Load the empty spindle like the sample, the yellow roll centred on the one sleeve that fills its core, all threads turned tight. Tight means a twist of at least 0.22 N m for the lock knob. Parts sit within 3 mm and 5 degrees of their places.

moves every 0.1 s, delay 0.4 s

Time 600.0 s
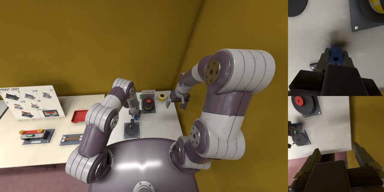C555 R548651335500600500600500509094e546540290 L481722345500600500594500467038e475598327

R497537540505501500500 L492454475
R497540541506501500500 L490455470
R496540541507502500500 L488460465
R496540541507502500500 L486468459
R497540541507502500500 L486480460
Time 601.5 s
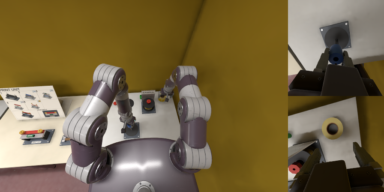C555 R544704389500598521600499502094e545589336 L472694318500600500594500467038e470567312

hold
hold
R499499500
R499501500
R499508502 L500500500
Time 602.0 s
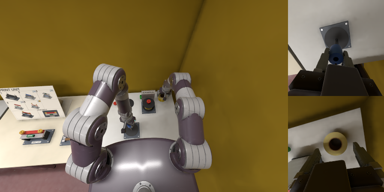C555 R543711398500597525600500501094e544600340 L472694318500600500594500467038e470567312

R499517504 L501502500500501500500
R499523505 L501508499
R499524505501500499500 L500514499
R499522505 L499519499
R499519504501500500500 L499524498
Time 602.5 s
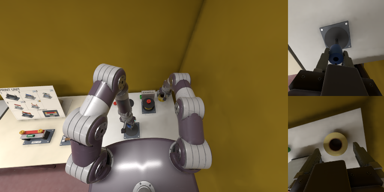C555 R543713399500597526600500501094e544602340 L472695319500600500594500467038e471568313

R500511502 L499530498
R500503500 L499535498
L499530498
L499521499
L499509499
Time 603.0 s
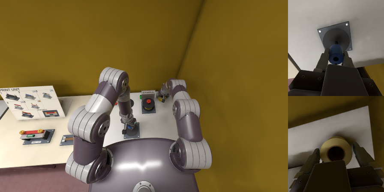C555 R542725401500597526600500501094e544615341 L473703319500600500594500466038e472576317

L499502498
hold
hold
hold
hold
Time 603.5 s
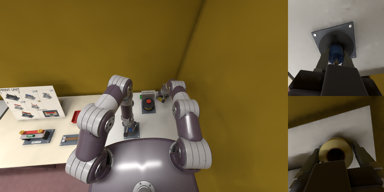C555 R543726402500596526600500501094e544616341 L472716319500600500594500466038e474589322

R499497498
hold
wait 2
R499499499500500500478 L499500498500500500524
hold
hold
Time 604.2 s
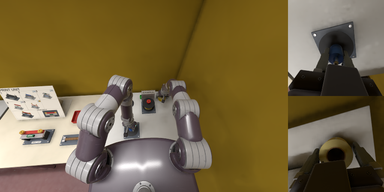C555 R542726401500596526600500501094e544615341 L472716319500600500594500466038e474589321

hold
R500492496 L500492500
R500481491 L500479500
R499469481500500500504 L498465499
R498461470 L495453499500498500500
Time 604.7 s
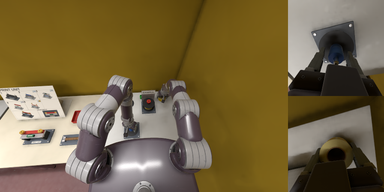C555 R542726402500597526600500501079e544616341 L472716318500600500594500466062e474589322

R495458462500499500500 L488448500500495500500
R492461458499498500500 L478450502500491500500
R488465456499497500500 L468461503500487500500
R484468455499496499500 L461474505500483500500
R479472455499494500500 L457486506499481500500
